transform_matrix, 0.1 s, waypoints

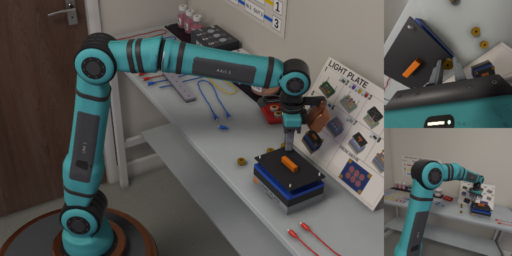R 647 -313 112, 0 0 -100, 40 92 0, 24. Base. Camera -118 -1504 1110, 30 77 -56, 93 -37 -2
matrix: -0.917 0.399 -0.001 0.647 0.399 0.917 0.002 -0.313 0.002 0.001 -1.000 0.112; gripper: 0.024
base: 0.000 0.000 0.000

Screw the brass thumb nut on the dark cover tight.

matrix: -0.573 0.819 -0.001 0.648 0.819 0.573 0.003 -0.313 0.003 0.001 -1.000 0.112; gripper: 0.000
base: 0.000 -0.001 0.000
